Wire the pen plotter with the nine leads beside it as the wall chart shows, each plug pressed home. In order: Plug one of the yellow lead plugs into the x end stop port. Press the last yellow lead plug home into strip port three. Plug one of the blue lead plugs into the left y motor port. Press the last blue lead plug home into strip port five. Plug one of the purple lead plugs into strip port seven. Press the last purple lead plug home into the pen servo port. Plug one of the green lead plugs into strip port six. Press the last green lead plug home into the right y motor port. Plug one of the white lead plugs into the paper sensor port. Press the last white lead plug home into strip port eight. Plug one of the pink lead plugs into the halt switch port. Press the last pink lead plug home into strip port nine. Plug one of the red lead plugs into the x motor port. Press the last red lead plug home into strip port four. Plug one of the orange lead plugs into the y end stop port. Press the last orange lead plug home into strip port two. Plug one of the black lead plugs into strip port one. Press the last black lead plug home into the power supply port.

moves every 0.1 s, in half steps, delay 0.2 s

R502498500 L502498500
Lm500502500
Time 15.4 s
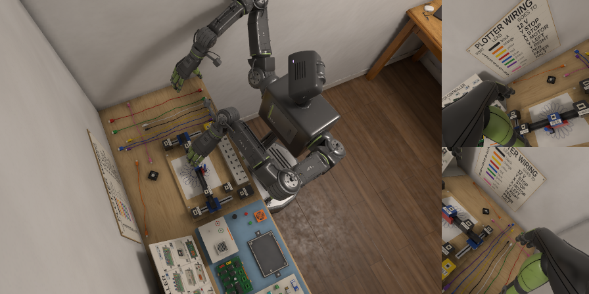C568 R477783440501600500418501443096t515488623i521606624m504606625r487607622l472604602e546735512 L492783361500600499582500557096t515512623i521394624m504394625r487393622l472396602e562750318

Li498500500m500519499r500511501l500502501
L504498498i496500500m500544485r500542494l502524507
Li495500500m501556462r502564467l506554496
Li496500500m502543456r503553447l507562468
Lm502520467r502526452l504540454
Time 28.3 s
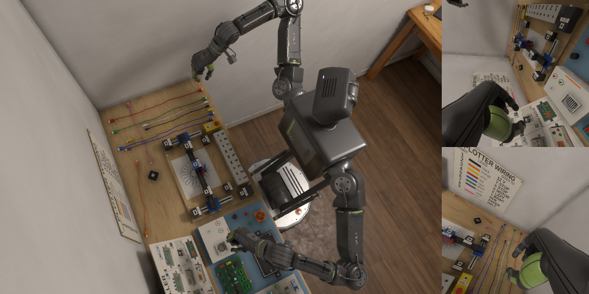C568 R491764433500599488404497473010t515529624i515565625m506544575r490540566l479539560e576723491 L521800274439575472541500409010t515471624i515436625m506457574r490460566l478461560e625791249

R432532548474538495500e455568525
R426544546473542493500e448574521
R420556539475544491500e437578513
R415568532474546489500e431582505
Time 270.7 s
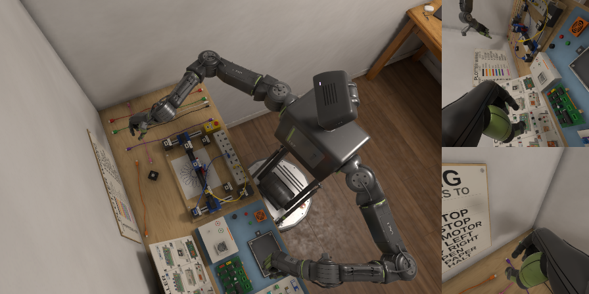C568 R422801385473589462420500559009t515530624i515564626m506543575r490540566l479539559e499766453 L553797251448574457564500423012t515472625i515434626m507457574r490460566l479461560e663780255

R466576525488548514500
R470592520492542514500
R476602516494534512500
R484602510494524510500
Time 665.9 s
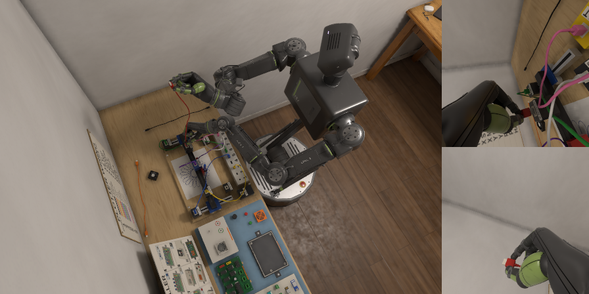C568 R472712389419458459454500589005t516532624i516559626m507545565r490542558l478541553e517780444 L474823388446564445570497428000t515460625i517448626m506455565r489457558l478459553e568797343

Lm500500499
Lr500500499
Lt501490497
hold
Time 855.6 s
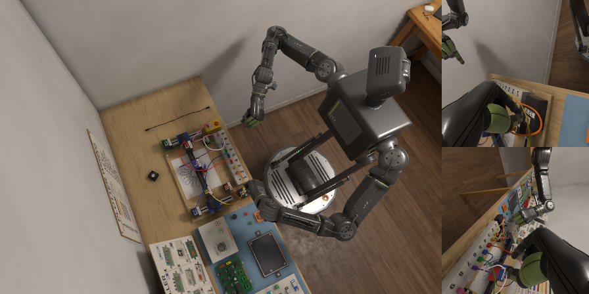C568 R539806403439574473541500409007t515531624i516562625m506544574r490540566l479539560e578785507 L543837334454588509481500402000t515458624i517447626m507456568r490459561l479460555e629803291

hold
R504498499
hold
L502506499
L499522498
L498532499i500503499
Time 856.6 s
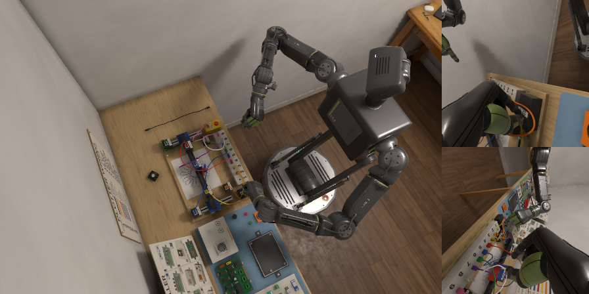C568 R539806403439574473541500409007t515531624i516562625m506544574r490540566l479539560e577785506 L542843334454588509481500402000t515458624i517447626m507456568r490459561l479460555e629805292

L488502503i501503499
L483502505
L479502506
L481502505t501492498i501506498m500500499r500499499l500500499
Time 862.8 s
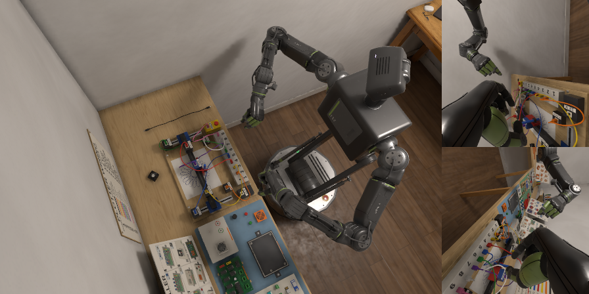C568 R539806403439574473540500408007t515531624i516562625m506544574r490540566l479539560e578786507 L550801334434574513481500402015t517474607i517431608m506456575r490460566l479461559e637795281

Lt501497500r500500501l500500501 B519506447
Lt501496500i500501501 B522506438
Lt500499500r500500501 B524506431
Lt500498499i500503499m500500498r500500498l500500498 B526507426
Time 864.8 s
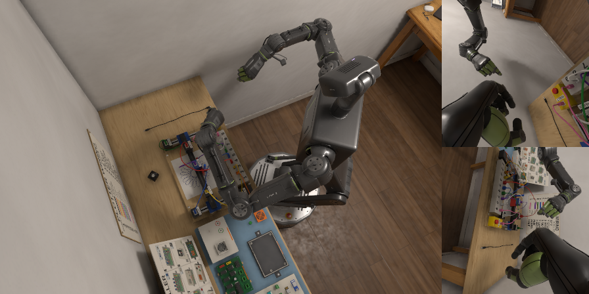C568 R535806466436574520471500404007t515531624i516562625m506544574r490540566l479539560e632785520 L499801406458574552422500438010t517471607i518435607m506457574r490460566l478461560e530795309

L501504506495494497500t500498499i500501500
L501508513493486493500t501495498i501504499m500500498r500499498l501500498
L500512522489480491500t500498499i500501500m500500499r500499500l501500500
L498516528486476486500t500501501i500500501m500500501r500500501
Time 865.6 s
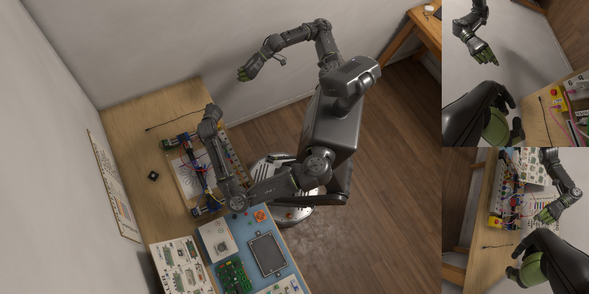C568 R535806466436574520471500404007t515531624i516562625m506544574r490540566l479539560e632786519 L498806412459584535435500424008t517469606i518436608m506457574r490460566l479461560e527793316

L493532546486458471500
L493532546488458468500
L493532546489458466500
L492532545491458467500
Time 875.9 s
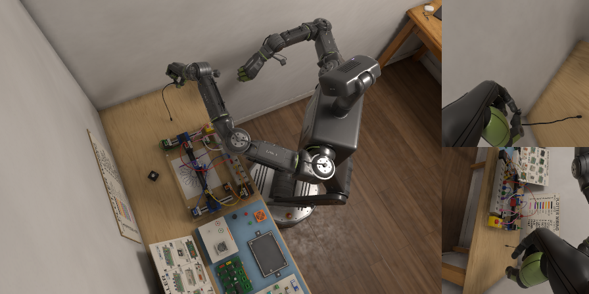C568 R535806466436574519471500404007t515531624i516562625m506544574r490540566l479539560e632785519 L461777438449584481536500407000t518465606i519445608m506457567r490458560l478460554e524755358

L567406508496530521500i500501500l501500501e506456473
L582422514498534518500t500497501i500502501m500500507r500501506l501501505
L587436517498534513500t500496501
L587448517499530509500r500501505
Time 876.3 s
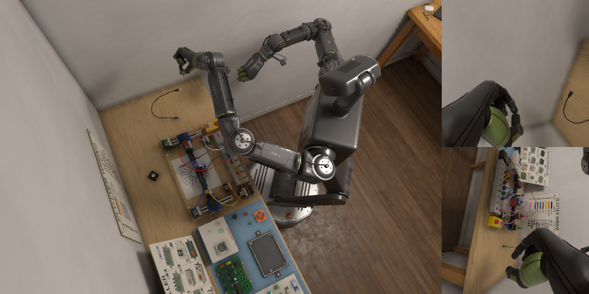C568 R535806466436574519471500404007t515531624i516562625m506544574r490540566l479539560e632785519 L470755440431572489516500401000t518463605i519447607m506457568r490458560l479460555e526745353

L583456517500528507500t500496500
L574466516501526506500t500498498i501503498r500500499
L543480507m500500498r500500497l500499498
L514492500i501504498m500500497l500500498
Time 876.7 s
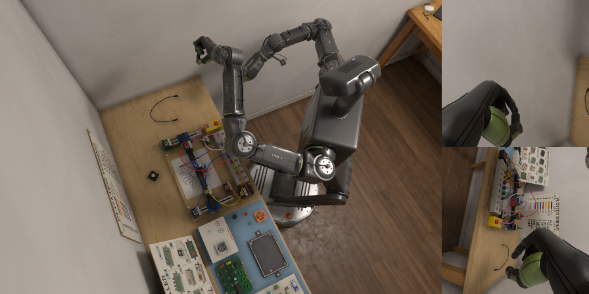C568 R535806466436574519471500404007t515531624i516562625m506544574r490540566l479539560e632785519 L488744445425566505493500400000t518460607i519448608m507457574r490460566l479461559e526740349

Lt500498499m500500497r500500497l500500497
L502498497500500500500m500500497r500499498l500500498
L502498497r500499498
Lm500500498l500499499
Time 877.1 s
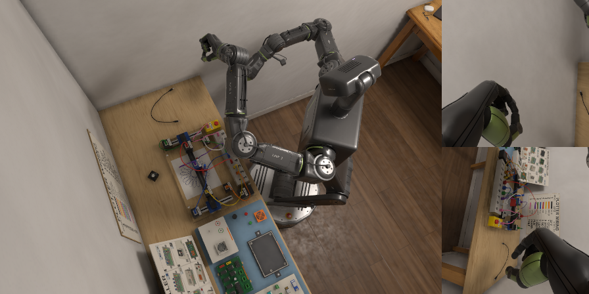C568 R535806466436574520471500404007t515531624i516562625m506544574r490540566l479539560e632786519 L491743446425566508490500401000t518460606i520449608m507457571r490460563l479461557e527739349

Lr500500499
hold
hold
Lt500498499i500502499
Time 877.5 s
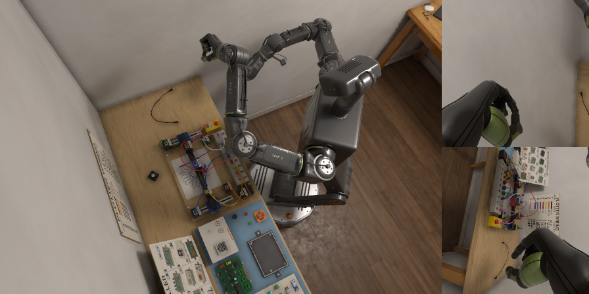C568 R535806466436574519471500404007t515531624i516562625m506544574r490540566l479539560e632785519 L491743446425566508489500401000t517460606i520449608m507457569r490459561l478460555e527739349

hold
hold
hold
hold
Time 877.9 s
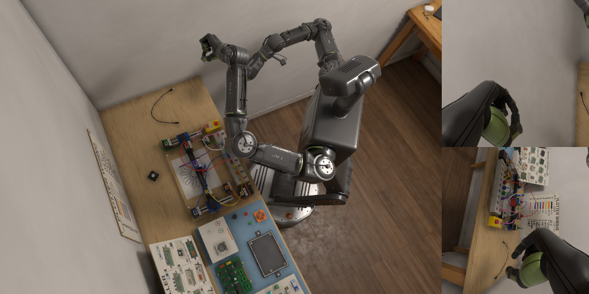C568 R535806466436574520471500404007t515531624i516562625m506544574r490540566l479539560e632785519 L491743446425566508490500401000t517460606i519449608m507457569r490459561l478460555e527739349

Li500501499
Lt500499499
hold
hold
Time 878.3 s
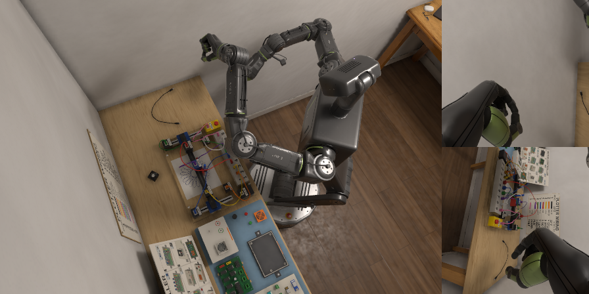C568 R535806466436574519471500404007t515531624i516562625m506544574r490540566l479539560e632785519 L491743446425566508490500401000t517460606i519449608m507457568r490459561l478460555e527739349

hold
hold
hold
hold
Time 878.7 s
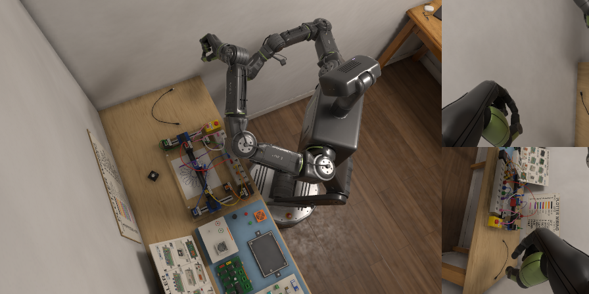C568 R535806466436574519471500404007t515531624i516562625m506544574r490540566l479539560e632785519 L491743446425566508490500401000t517461606i519449608m507457568r490459561l478460555e527739349

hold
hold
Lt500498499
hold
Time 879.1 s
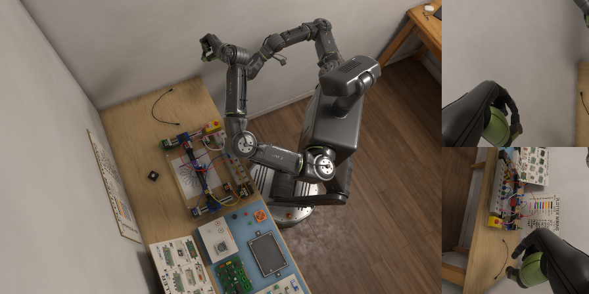C568 R535806466436574519471500404007t515531624i516562625m506544574r490540566l479539560e632785519 L491743446425566508490500401000t517461606i519449608m507457568r490459561l478460555e527739349

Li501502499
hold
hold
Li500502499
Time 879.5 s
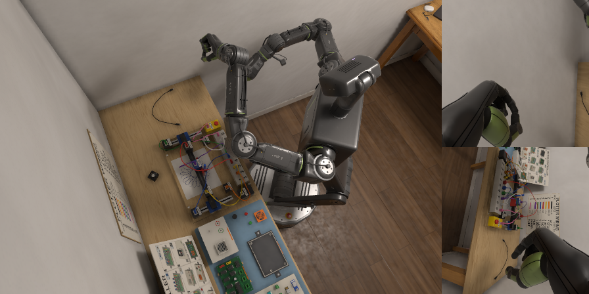C568 R535806466436574519471500404007t515531624i516562625m506544574r490540566l479539560e632785519 L491743446425566508490500401000t517460606i520449608m507457568r490459561l478460555e527739349

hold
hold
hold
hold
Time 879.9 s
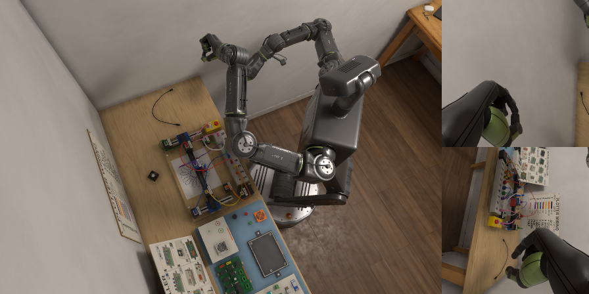C568 R535806466436574519471500404007t515531624i516562625m506544574r490540566l479539560e632785519 L491743446425566508490500401000t517461606i520449608m507457568r490459561l478460555e527739349

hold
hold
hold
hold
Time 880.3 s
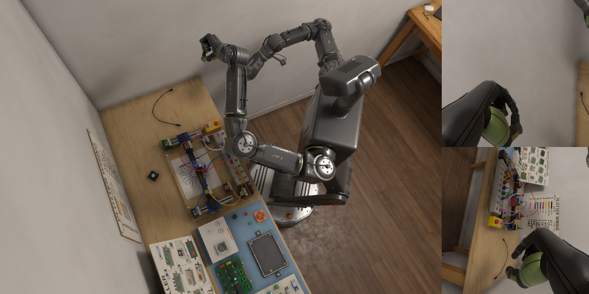C568 R535806466436574519471500404007t515531624i516562625m506544574r490540566l479539560e632785519 L491743446425566508490500401000t517461606i520449608m507457568r490459561l478460555e527739349

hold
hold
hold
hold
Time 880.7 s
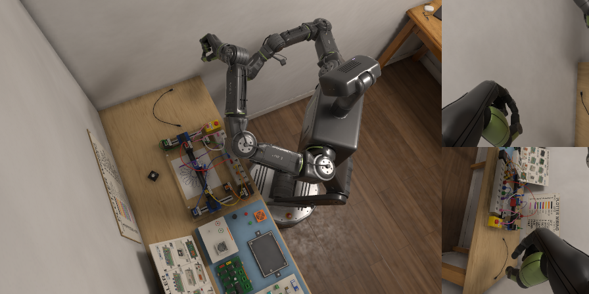C568 R535806466436574519471500404007t515531624i516562625m506544574r490540566l479539560e632785519 L491743446425566508490500401000t517461606i520449608m507457568r490459561l478460555e527739349

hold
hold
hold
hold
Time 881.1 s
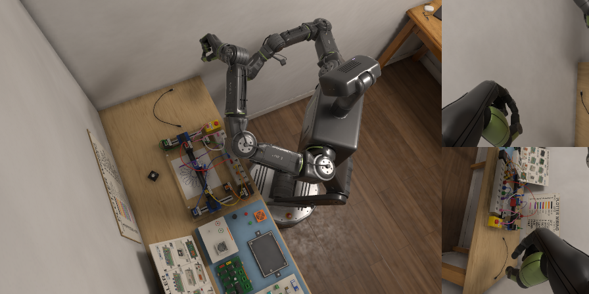C568 R535806466436574519471500404007t515531624i516562625m506544574r490540566l479539560e632785519 L491743446425566508490500401000t517461606i520449608m507457568r490459561l478460555e527739349

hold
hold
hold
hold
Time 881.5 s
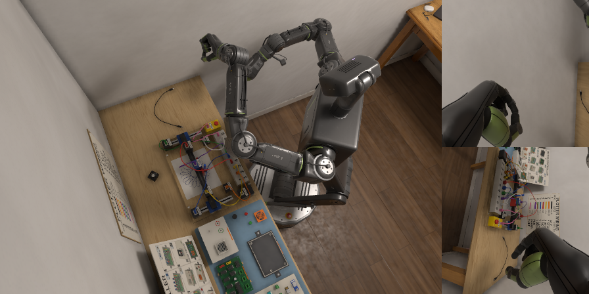C568 R535806466436574519471500404007t515531624i516562625m506544574r490540566l479539560e632785519 L491743446425566508490500401000t517461606i520449608m507457568r490459561l478460555e527739349

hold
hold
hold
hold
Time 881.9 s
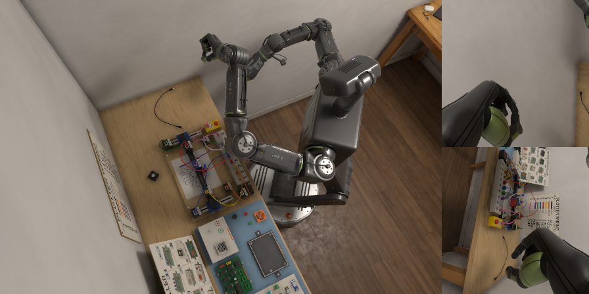C568 R535806466436574519471500404007t515531624i516562625m506544574r490540566l479539560e632785519 L491743446425566508490500401000t517461606i520449608m507457568r490459561l478460555e527739349

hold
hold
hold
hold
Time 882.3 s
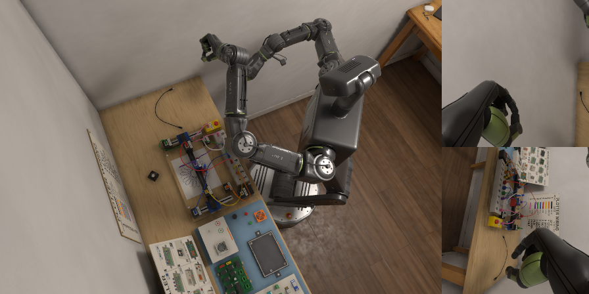C568 R535806466436574519471500404007t515531624i516562625m506544574r490540566l479539560e632785519 L491743446425566508490500401000t517461606i520449608m507457568r490459561l478460555e527739349

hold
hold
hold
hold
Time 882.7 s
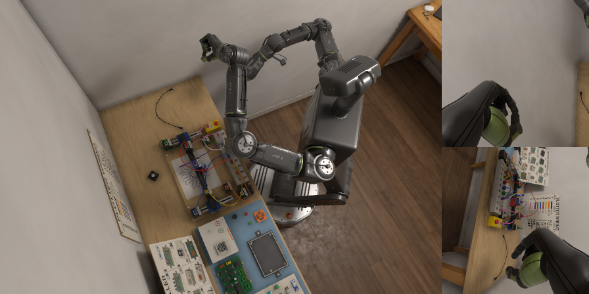C568 R535806466436574519471500404007t515531624i516562625m506544574r490540566l479539560e632785519 L491743446425566508490500401000t517461606i520449608m507457568r490459561l478460555e527739349

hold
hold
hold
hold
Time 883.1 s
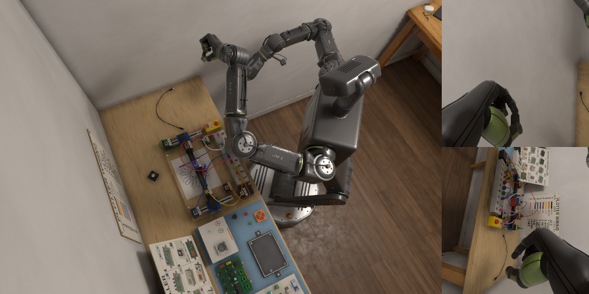C568 R535806466436574519471500404007t515531624i516562625m506544574r490540566l479539560e632785519 L491743446425566508490500401000t517461606i520449608m507457568r490459561l478460555e527739349

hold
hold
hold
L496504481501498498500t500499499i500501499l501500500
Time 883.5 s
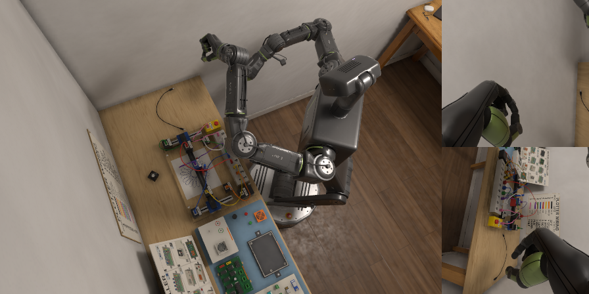C568 R535806466436574519471500404007t515531624i516562625m506544574r490540566l479539560e632785519 L491743446425566508490500401000t517461606i520449608m507457568r490459561l478460555e527739349

L491510463501496496500t500503500i499495500m500500502r500500502l501500501
L483516446500494493500t500508501i498489500m500500505r500500503l500500502
L480520436499494490500t500509501i498488500r500499503
L477524427499494490500m500500502r500500502l500500502
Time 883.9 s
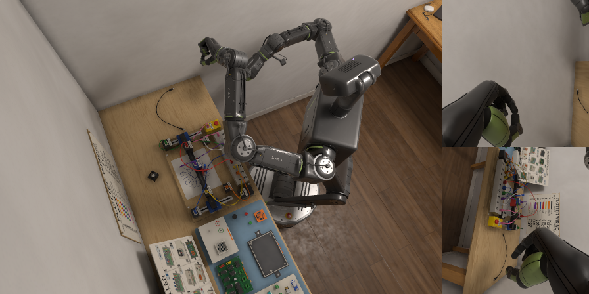C568 R535806466436574519471500404007t515531624i516562625m506544574r490540566l479539560e632785519 L490745441426567507491500400000t517462606i519447607m507457569r490459562l479460556e526740346

L475528418498492489500m500500502r500500502
L471532406499490487500l500500501e496522430
L468536397500490486500r500501501l500500501
L466536393499488483500r500501501
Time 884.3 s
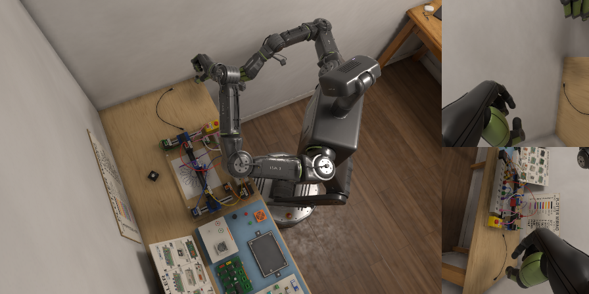C568 R535806466436574519471500404007t515531624i516562625m506544574r490540566l479539560e632785519 L485751425432573502497500400008t517470607i518436607m507457574r490459565l478460558e524745334

L466538393499488483500
L466536393501490484500l501501501
L468536397500490486500
L471532406500490486500e518522440
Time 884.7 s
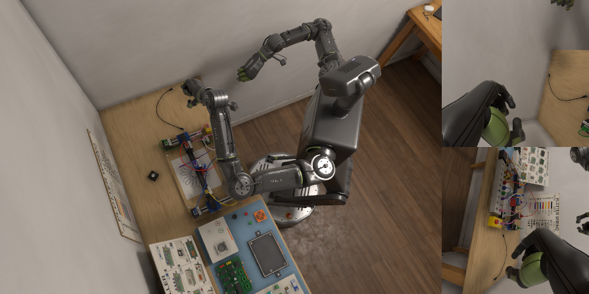C568 R535806466436574519471500404007t515531624i516562625m506544574r490540566l479539560e632785519 L477760403441581497505500400008t517470607i518436608m507457574r490460566l478460559e524752318

L473530417501490488500e517514453
L476524428501492491500
L481522439501494491500
L486514450500494493500
